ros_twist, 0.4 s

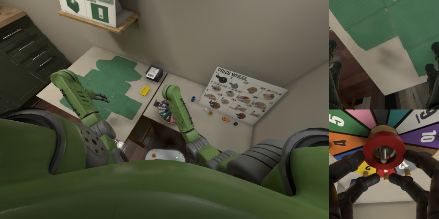R 476 -35 85, 25 -12 -96, 44 90 0, 51, tips 19 -33 147, 18 34 147, -18 14 143, -18 -14 143. L 399 485 146, 0 0 -100, 64 -77 0, 126, tips 18 74 147, 18 -74 147, -18 -74 147, -18 74 147. Base. Camera 94 6 794, 43 3 -90, 8 -100 0

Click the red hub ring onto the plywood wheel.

right_twist: {linear: {x: 0.000, y: -0.002, z: -0.029}, angular: {x: 0.00, y: 0.00, z: 0.00}}
right_gripper: {position: 0.036}
right_thumb: {thumb_x: 0.000, thumb_y: -0.009, thumb_z: 0.001}
right_index: {index_x: 0.000, index_y: 0.013, index_z: 0.003}
right_middle: {middle_x: 0.000, middle_y: 0.011, middle_z: 0.002}
right_ring: {ring_x: 0.000, ring_y: -0.011, ring_z: 0.003}
left_twist: {linear: {x: 0.000, y: 0.000, z: 0.000}, angular: {x: 0.00, y: 0.00, z: 0.00}}
left_gripper: {position: 0.126}
left_thumb: {thumb_x: 0.000, thumb_y: 0.000, thumb_z: 0.000}
left_index: {index_x: 0.000, index_y: 0.000, index_z: 0.000}
left_middle: {middle_x: 0.000, middle_y: 0.000, middle_z: 0.000}
left_ring: {ring_x: 0.000, ring_y: 0.000, ring_z: 0.000}
cmd_vel: {linear: {x: 0.000, y: 0.000}, angular: {z: 0.000}}
